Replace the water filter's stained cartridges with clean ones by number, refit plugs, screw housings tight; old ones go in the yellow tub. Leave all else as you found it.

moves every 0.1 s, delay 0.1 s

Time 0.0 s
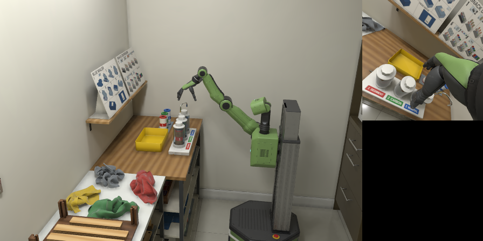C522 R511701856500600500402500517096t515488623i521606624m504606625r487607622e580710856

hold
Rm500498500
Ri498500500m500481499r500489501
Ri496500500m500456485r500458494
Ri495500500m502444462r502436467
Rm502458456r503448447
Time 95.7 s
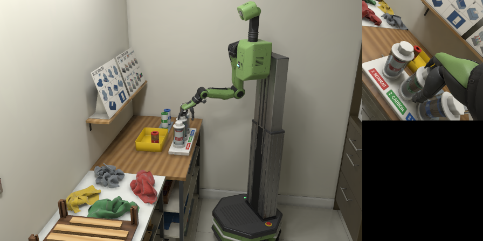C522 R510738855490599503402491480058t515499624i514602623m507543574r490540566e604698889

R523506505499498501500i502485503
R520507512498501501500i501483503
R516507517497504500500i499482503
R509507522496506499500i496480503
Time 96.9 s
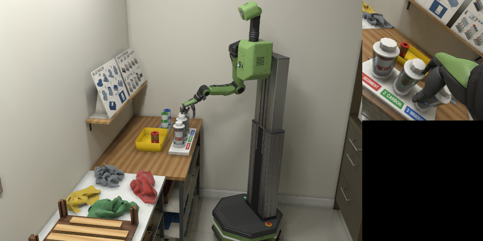C522 R511736865490599495401490502049t515499624i513583626m507543574r490540566e606693902

R488510481505495494500i501509500
R495509480505492495500i502505500
R502508480505490497500i503502501
R509508483504489499500i504500501
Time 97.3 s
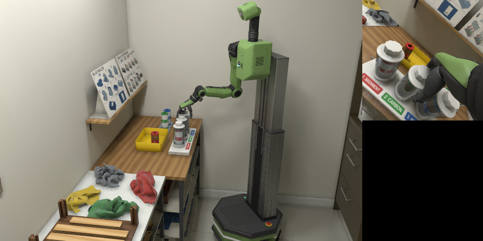C522 R506737859494600500400494494056t515499624i511597624m507543574r490540566e600697893

R514507486504490500500i505497501
R518507490503491500500i505494502
R521507494501493501500i504491502
R523507500500496502500i503488503
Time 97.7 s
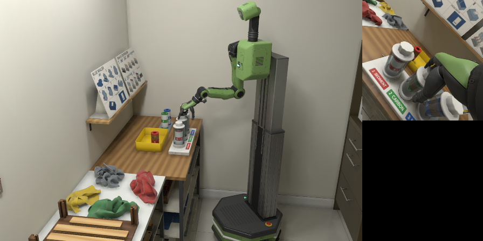C522 R511738855490599503402491480059t515499624i514603623m507543574r490540566e605698889

R523507507499499501500i502485503
R519507513498502500500i501483503
R514507518497504500500i500481503
R507507522496507498500i497480503
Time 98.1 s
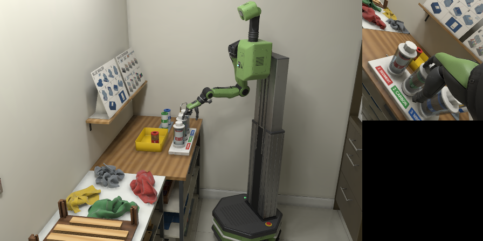C522 R518738856485599500403485479059t515499624i522603624m507543574r490540566e614695894

R501507524496509496500i493480502
R493507525497511494500i489481501
R485509524497513493500i488487500
R478510516498513491500i492495499
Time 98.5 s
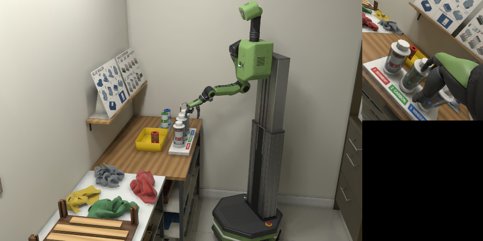C522 R519736863484599495402483489049t515499624i520583627m507543574r490540566e615691903

R476511506500512490500i494502500
R478511496502508490500i495508500
R481509491503505491500i497513500
R485501491502503493500i498516500
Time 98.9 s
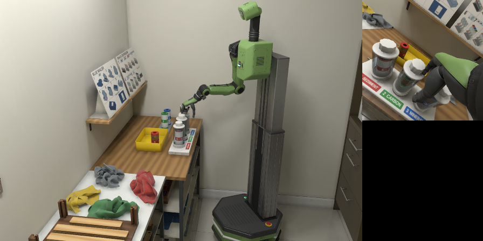C522 R511735866490599495401490502047t515499624i513580626m507543574r490540566e606693902

R488491492502503494500i499512499
R482479487503501495500i500509499
R478473482503499494500i503503500
R484481486502499495500i503500500
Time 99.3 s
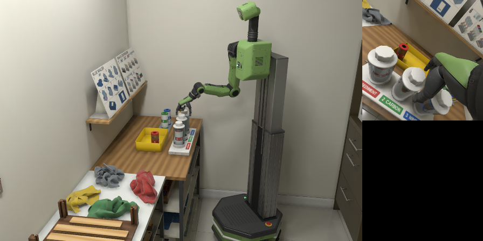C522 R503730861497600498400497504055t515499624i512596625m507543574r490540566e597697895

R493493494
Ri501498500
hold
hold
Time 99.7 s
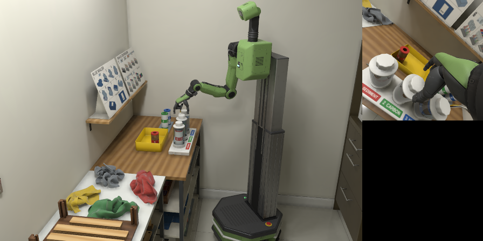C522 R501727859500600500400500504055t515499624i515594625m507543574r490540566e589698889

hold
Ri501501500m500500501
Rt500497500i502504500m499501511
Rt500493500i505508500m498512533
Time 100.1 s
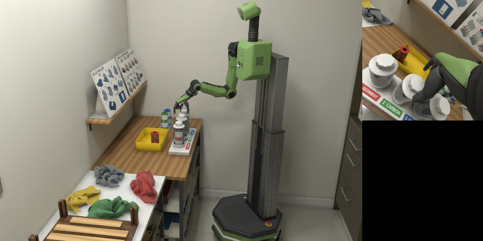C522 R501727859500600500400500504055t515499624i515594625m507543575r490540566e589698889

Rt500490499i506508500m499541547
Rt500492499i507507499m500555539
Ri504504499m502550518
Rm501529502
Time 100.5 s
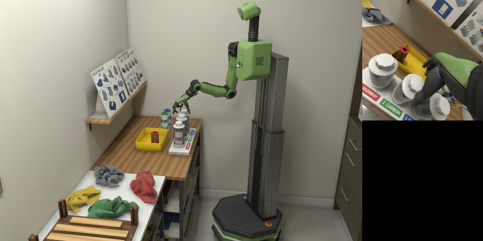C522 R501727859500600500400500504092t515489623i523604625m505588626r490540566e590698889

hold
Rm500504499
R500503501496505501500t500507501i500487501m500491500
R501508502488516501500t500516501i500484501m500488500
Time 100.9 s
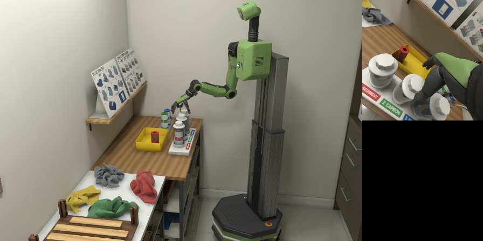C522 R501727859500600499400500505096t515488623i523605624m506606625r490540566e590698889

R502513503480526503500i500486501m500488500
R503515505472532506500t500512500i500488500m500488500
R503514506470532506500t500513500i500488500m500488500
R503510506473529504500t500515500i500489500m500488500
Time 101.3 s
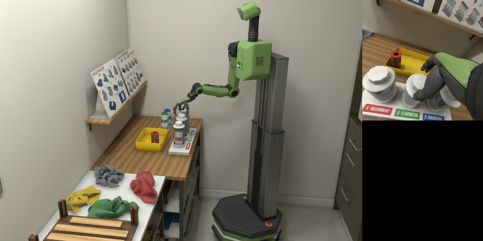C522 R501732859489595471409502541067t515505624i523585626m506590625r490540566e595697894

R502505503480521502500t500513500i500488500m500488500
R501503501489512500500t500510500i500488500m500499500
Rt501499500i500495500m500499500
Rt503517497i499495498m499490498r500500498
